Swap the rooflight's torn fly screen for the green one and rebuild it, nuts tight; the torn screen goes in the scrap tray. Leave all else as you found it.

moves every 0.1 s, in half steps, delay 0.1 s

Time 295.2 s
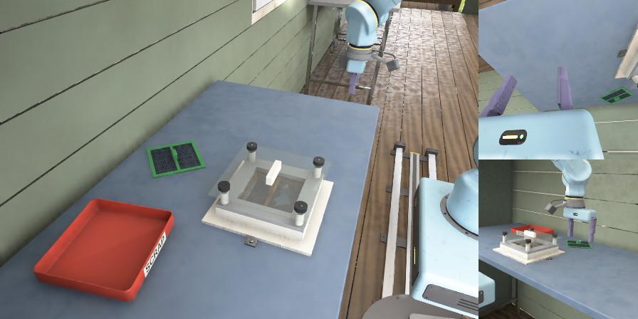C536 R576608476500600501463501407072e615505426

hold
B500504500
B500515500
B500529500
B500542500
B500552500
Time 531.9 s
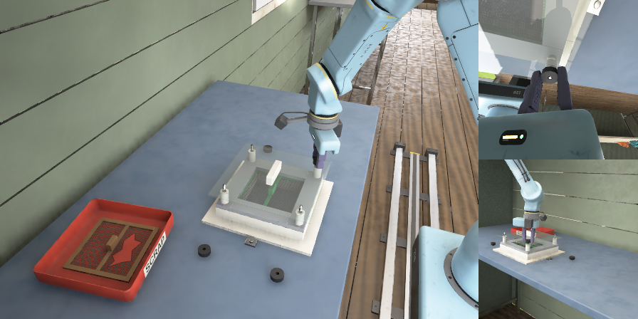C536 R546628424500600500499500600025e567514376

R503500501500524500500
R500500500500510500500
hold
hold
R500500500500502500510
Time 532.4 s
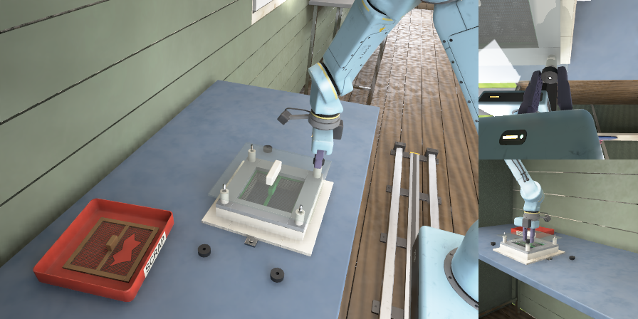C536 R547628424500600500518500598025e566514375

hold
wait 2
R500500500
hold
hold
R500470504
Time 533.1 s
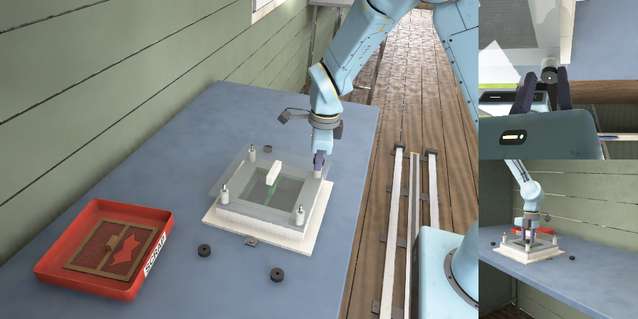C536 R547628424500600500519500598035e566514375

R498442505500496500500
R485434490500480500500
R465446471500458500500
R443468452500430500500
R429490437500408500500
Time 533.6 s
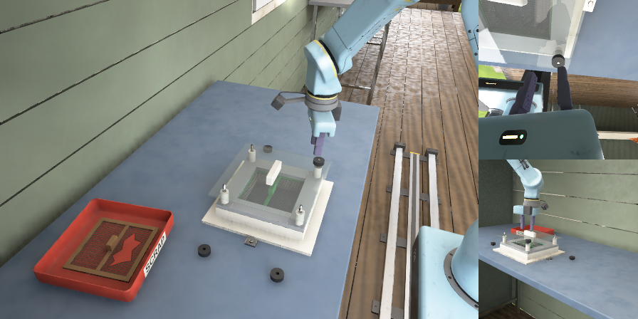C536 R541614420500600500496500600035e572509368

R419500431500398500500
R418500429500396500500
R416500428500396500500
R415500427498396501500
R415500427498394501500
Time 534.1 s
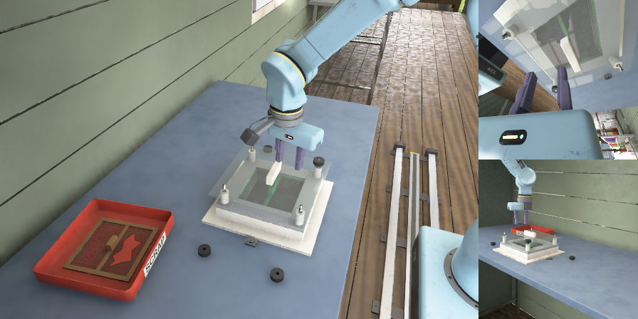C536 R519614401500600500415500553035e570509364

R417500427498394501500e474516503
R417502427500394500500e469518506
R417500430501394502500e464522502
R416506428498396501500
R418514429498398501500
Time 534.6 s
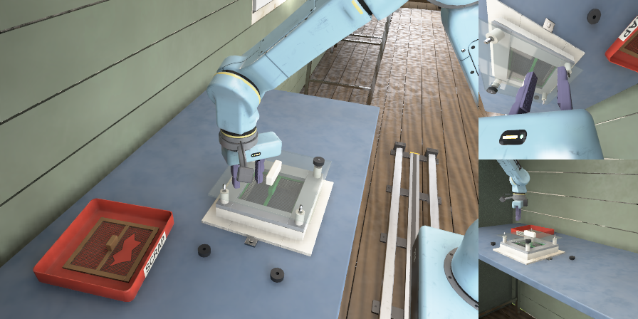C536 R497614381500600500410500457035e562514364

R424536435498406501500
R439558445500420500500
R457580465501446502500
R476588479499470503500
R491572492498488501500
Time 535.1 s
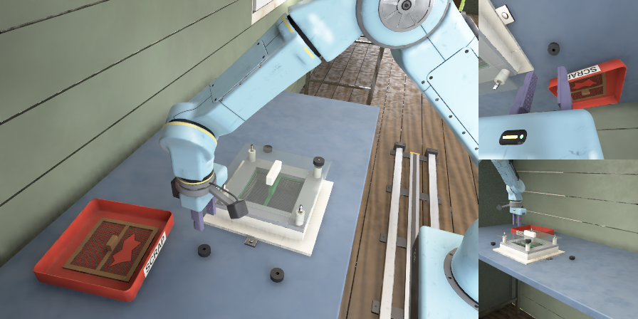C536 R481628366500600500460500408035e547526364

R499548498500498500500
R501524502
hold
hold
hold
R500514500
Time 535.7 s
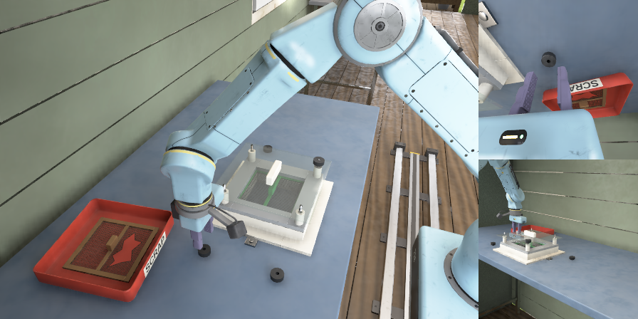C536 R480637365500600500463500407035e541532365

R500528500
R500540500
R503540501
R503532505
R504522507
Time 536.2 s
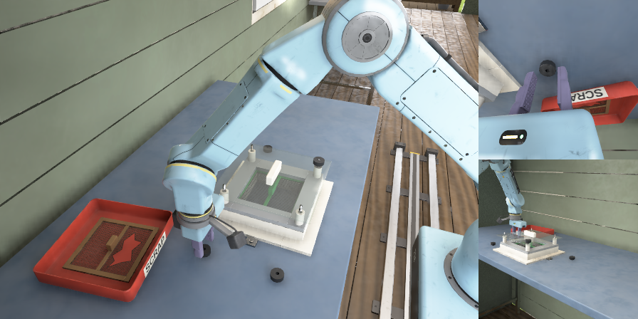C536 R480645365500600500463500407035e538536365

hold
R501502502
hold
R498500501500500500465
hold
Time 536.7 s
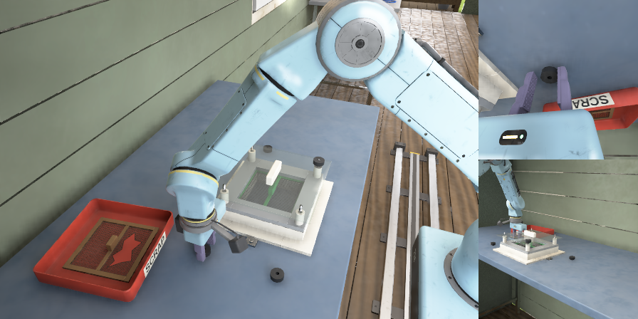C536 R481647366500600500462500407035e537537366

hold
hold
hold
hold
hold
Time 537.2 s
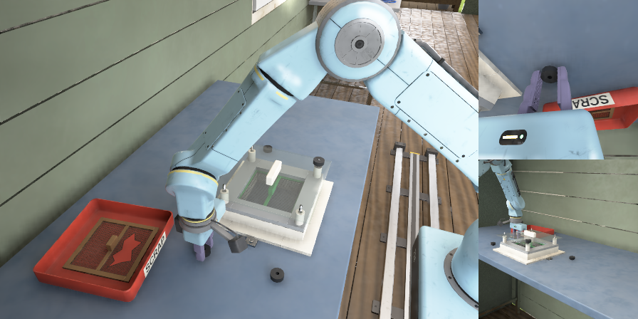C536 R480647366500600500462500407025e537537366

hold
R500486500
R500466500
R500440500
R500418500500498500500
R503404505500492500500
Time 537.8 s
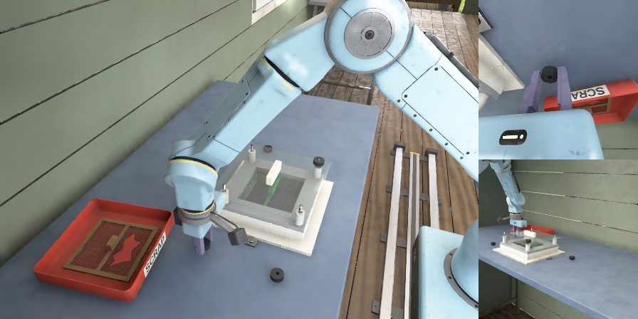C536 R480640366500600500462500407025e540533366

R508402514500482500500
R517412534500456500500
R524426555500428500500
R529456567499414498500
R532480569499408498500
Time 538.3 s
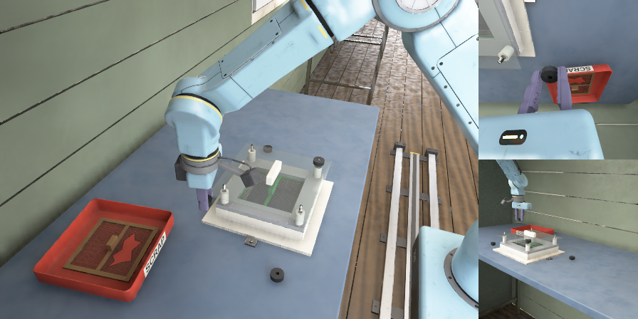C536 R484616373500600500494500400025e553522370

R533496571498406501500
R533500571498406501500
R526516559500422500500
R519538542500442500500
R511546524500468500500
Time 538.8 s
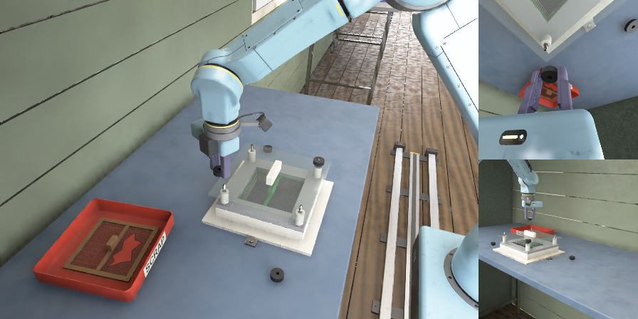C536 R492615392500600500570500429025e561521385

R505540509500488500500e492518523
R501526502
hold
hold
R501502502500470500500
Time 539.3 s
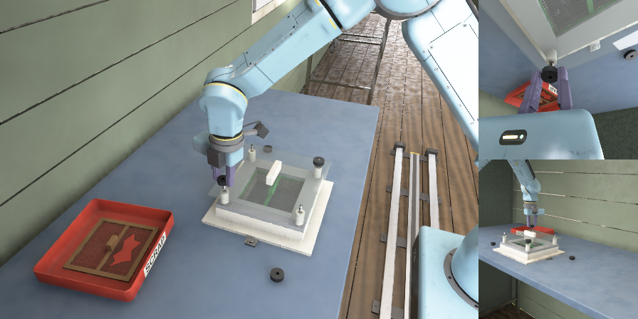C536 R493623395500600500580500440025e559525390

R502504503500440500500
R504504507498428501500
R504504507498424501500
R502504508500422500500
R500506509500424500500
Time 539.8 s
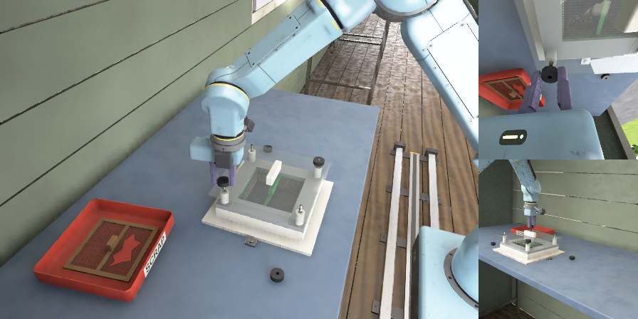C536 R494624396500600500599500486025e561526395

R498508508498424501500
R498508508500430500500
R498508505499456498500
hold
hold
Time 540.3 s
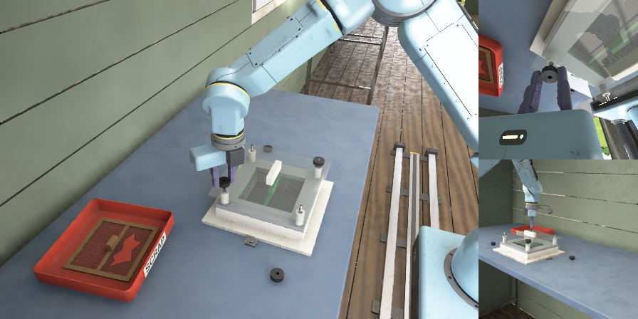C536 R494625398500600500589500546025e562529400

hold
R500504500
R500508500
R500510500
R501508497501506502500
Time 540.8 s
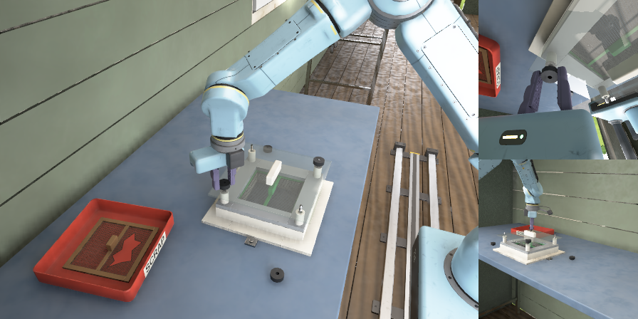C536 R493626399500600500588500547025e562530401

R502504495501544502500
R503502489500584500500
R502502487499604498500
R499502487499610498500
R495502487502612499500
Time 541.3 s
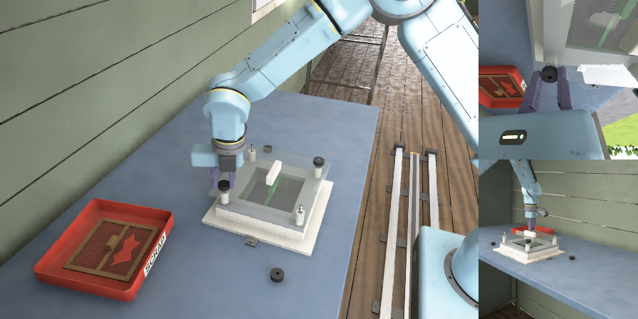C536 R494627397500600500599500486025e560528396

R493502488501610497500
R490502490499612498500
R488502491500614500500
R487502494499616498500e479500468
R485502497499616498500e479502471
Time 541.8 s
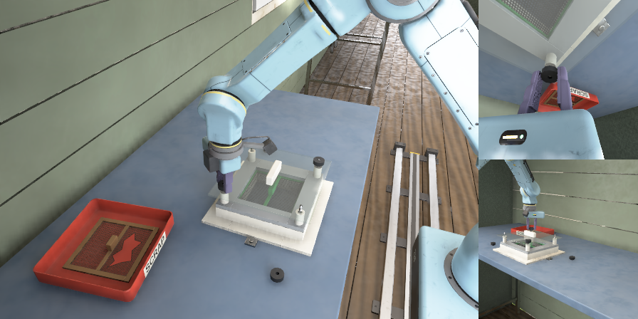C536 R492627394500600500537500407025e556525385

R484502500502616499500e477502467
R486502503500616500500e479504466
R487502505500616500500e479506466
R489502509501616497500
R490502510499614498500
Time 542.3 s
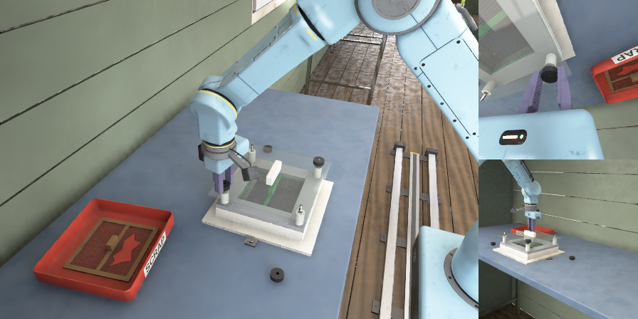C536 R489627394500600500434500425025e551525376

R494502513500616500500
R496502514502618499500
R499502514501616497500
R501502513499616498500
R505502513501616497500
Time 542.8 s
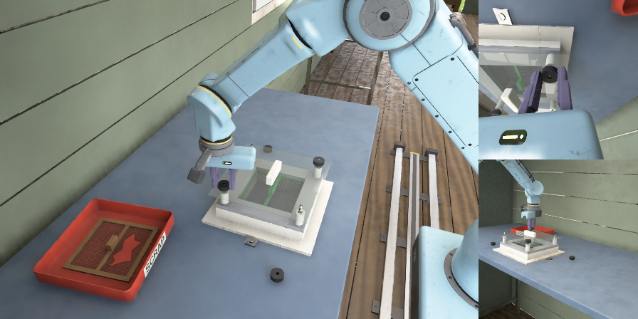C536 R488627398499600500403499524025e546527367

R507502512501614497500
R509502508499614498500
R511502507499616498500
R514502504499616498510
R509500504499586498500
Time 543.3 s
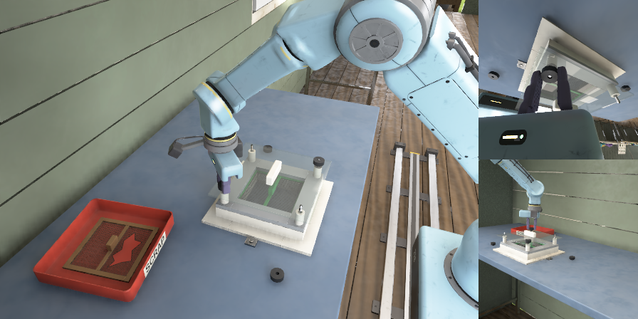C536 R490627400499600500476500597025e542529358

R506500506499538498500
R497500506499478498500
R489500501500422500500
R485500497500390500500
R484498493500382500500
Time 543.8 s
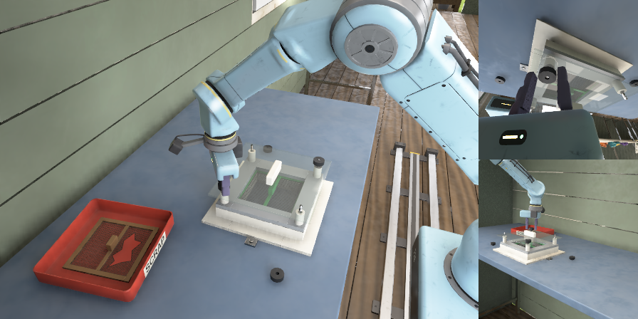C536 R489627401500600500467500594035e541530357

R487500489498382501500
R490500487498382501500
R494500485501382502500e519490538
R496500484501382502500
R502498483500382500500
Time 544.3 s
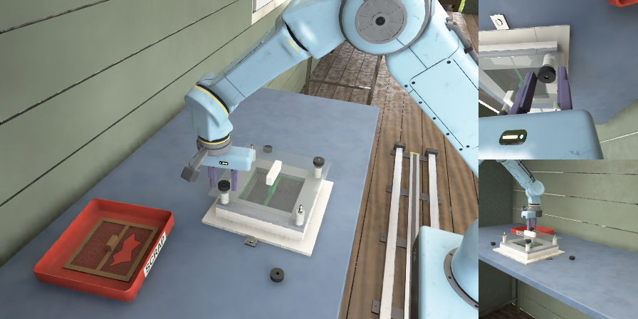C536 R487627397500600500401500511035e545528367

R504500482500384500500
R507500484500382500500
R511500487500382500500
R515500489498382501500
R517500493497382499500
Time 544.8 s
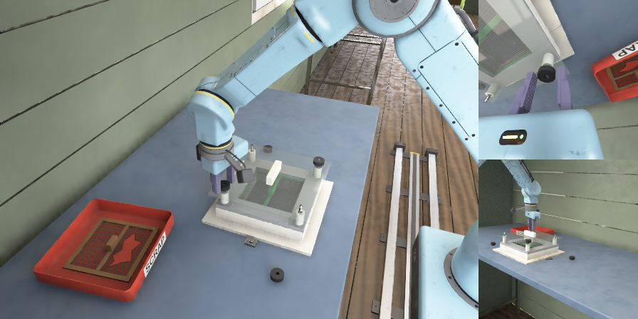C536 R488627393500600500446500416035e550526375

R517500497500382500500
R516500500500382500500
R516500505500384500500
R516502507498386501500
R515500510498388501500
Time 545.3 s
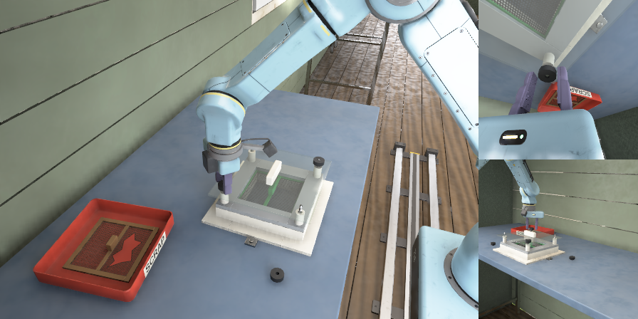C536 R493627393500600500551500414035e556525385

R510500513500388500500
R508500514500390500500
R504500516498390501500
R502500515498406501465
R495500507500446500500
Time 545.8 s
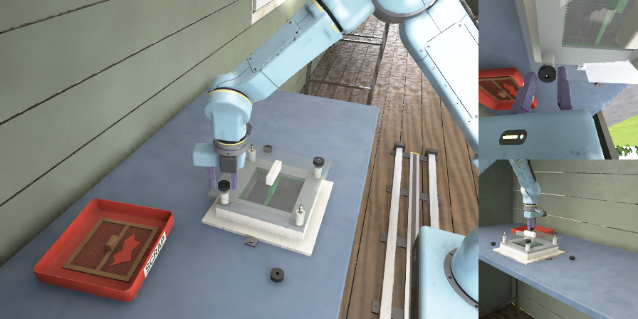C536 R495627397500600500600500500035e561527395

R491500500
hold
hold
hold
hold
